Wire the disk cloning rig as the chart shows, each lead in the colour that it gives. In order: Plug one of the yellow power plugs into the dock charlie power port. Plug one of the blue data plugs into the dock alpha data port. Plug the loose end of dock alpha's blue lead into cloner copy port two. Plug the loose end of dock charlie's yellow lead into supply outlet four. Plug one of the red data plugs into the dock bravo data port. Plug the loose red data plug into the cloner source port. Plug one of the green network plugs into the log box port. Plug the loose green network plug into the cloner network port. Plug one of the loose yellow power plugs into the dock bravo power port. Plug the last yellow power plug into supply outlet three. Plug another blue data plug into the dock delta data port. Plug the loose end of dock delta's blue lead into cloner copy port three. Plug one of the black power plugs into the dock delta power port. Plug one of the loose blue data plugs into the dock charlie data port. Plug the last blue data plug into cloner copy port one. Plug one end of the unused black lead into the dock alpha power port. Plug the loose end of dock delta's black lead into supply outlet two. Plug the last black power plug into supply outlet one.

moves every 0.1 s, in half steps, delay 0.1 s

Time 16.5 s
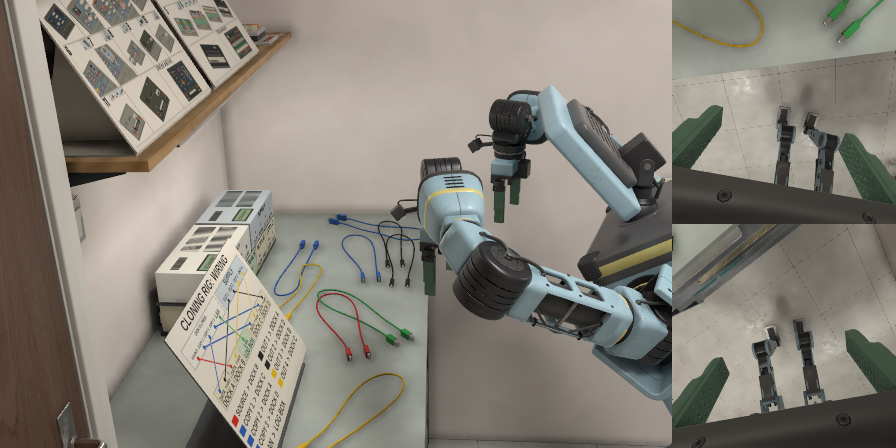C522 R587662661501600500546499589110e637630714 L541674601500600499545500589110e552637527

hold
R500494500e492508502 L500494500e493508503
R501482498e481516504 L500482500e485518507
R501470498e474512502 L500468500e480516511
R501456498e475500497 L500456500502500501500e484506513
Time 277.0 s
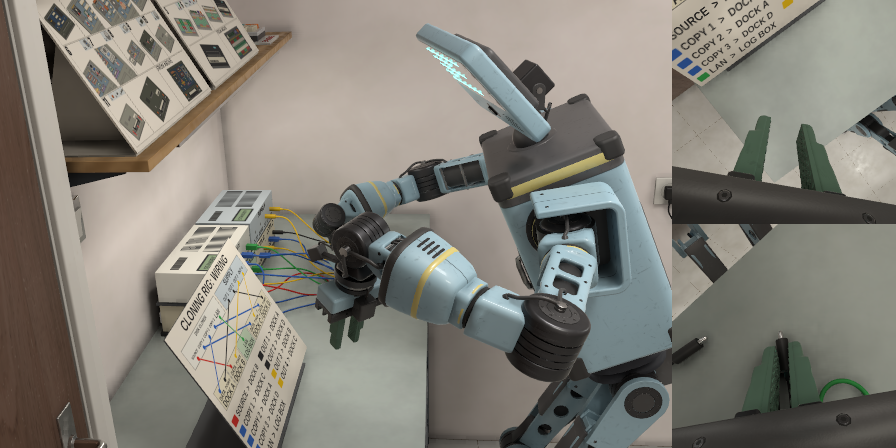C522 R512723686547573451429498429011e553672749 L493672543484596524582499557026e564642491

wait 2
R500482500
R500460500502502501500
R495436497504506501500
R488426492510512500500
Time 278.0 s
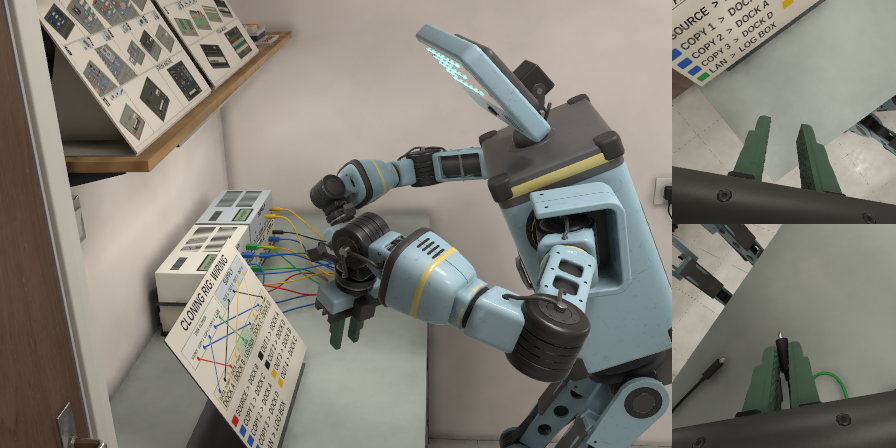C522 R506704684537580453417506445011e550662751 L493672543484596524582499557026e564642491

R450474473529558508500
R449476475526560508500
R449478475523560509500
R448480474520562509500e478468480
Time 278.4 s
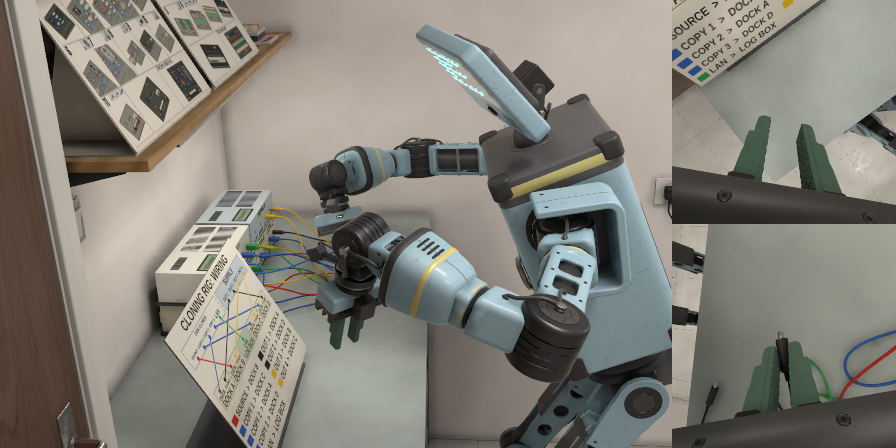C522 R496698678516590459402510485011e546656749 L493672543484596524582499557026e564642491

R448482474518564510500e478468480
R449482475514562512500
R451484476511562515500
R448482477509564516500
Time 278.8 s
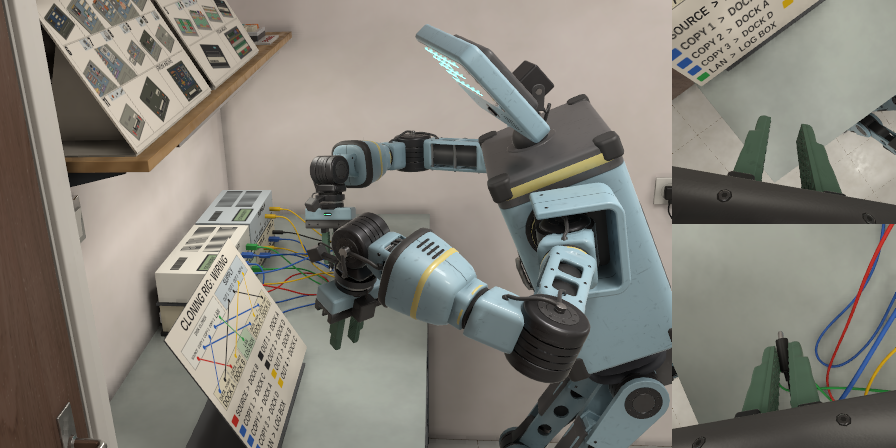C522 R483693672490595471407502537011e540649743 L493672542484596524582499557026e564643491

R448484477503564517500
R448484477502564518500
R449486475498564521500
R449486475494562523500e479488464
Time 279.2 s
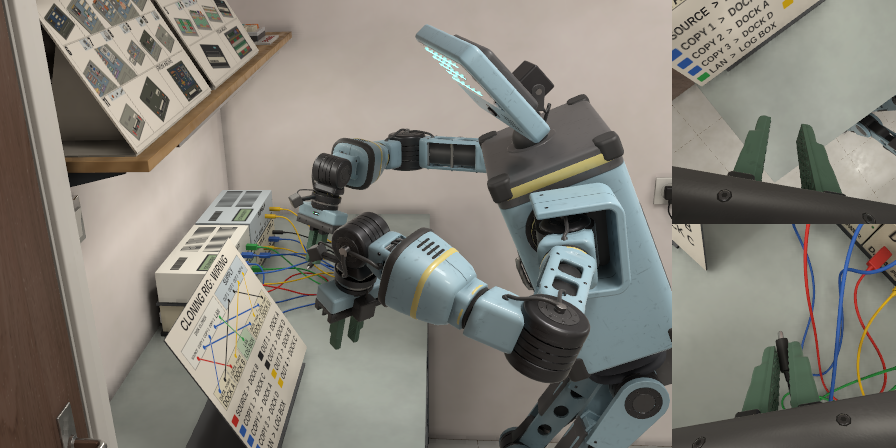C522 R474690667471594481430492571011e537647738 L493672543484596524582499557026e564643491

R450486478491560523500
R449486479489560526500
R449490479486558527500
R447496478485556529500
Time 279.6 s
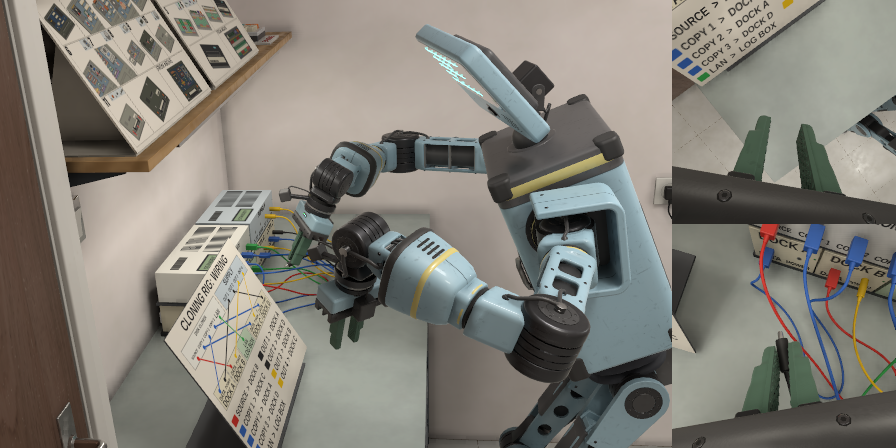C522 R461687662448585495475490596011e531646727 L493672543484596524582499557026e564643491

R445512484484550528500
R445532492485542526500
R448556501489528519500 L500500500
R453570504493514510500e496536473
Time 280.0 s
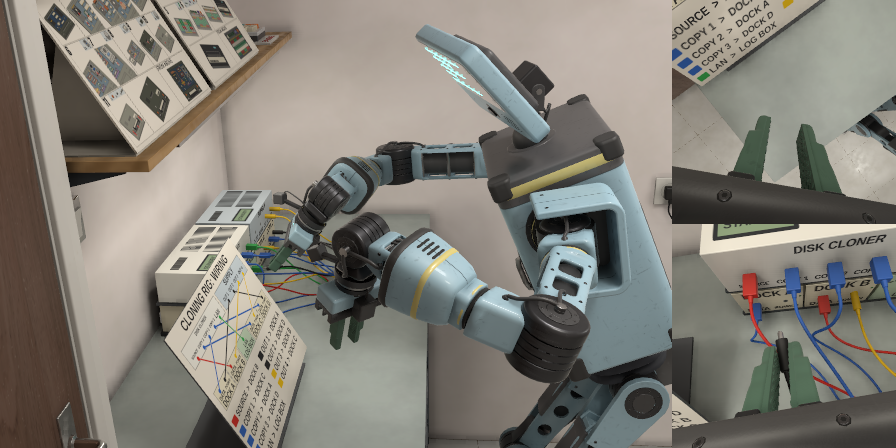C522 R450691659434575507510500600011e528653718 L493672542484596524582499557026e564643491

R457574507e500532476
R461570507499500502500e500530476
R467562506
R471552507
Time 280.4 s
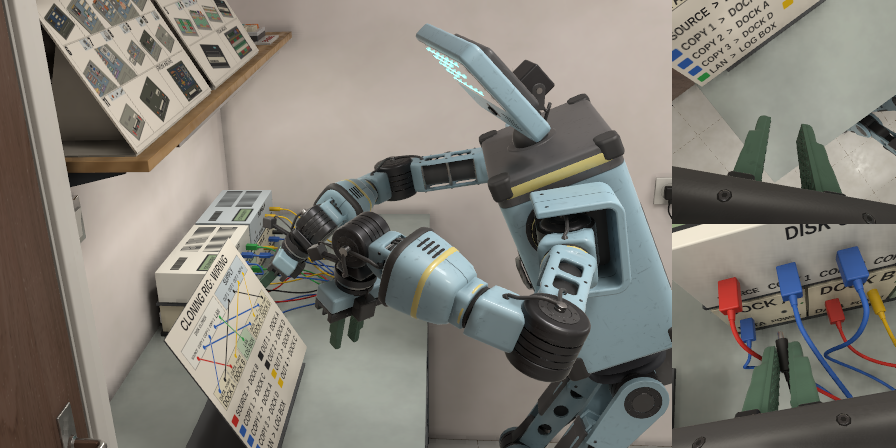C522 R441706660432573508514502599011e528660713 L493672542484596524582499557026e564642491

R477536509500500500500
R484522509
R492510504
hold
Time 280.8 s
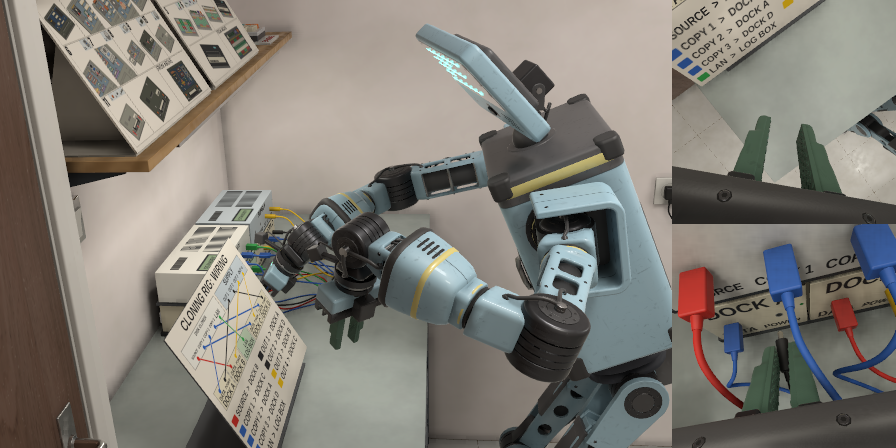C522 R436714662432573508514502599011e528663710 L493672542484596524582499557026e564642491

hold
hold
R499500502
R493500503
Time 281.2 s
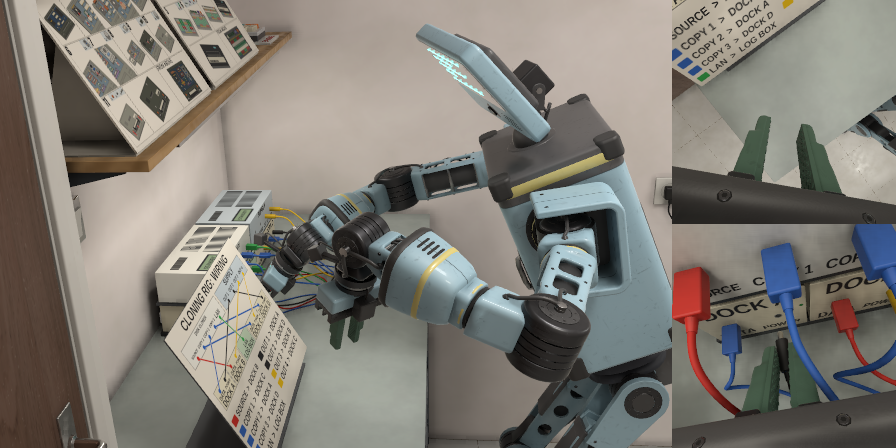C522 R436714662432573508514502599011e528663710 L493672542484596524582499557026e564642491

R485500504
R482500502502502501500
R481500504
R479500503
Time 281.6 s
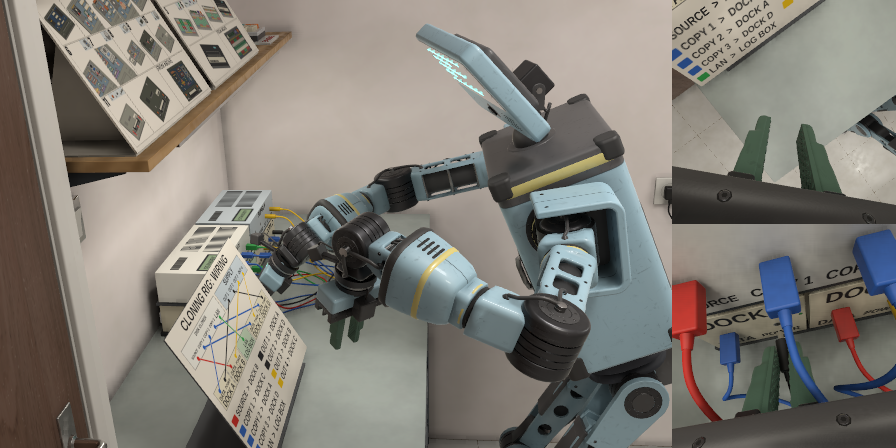C522 R433714663432573509515502599011e528663707 L493672543484596524582499557026e564642491

R478500504
R478500504
R477500506
R477500506
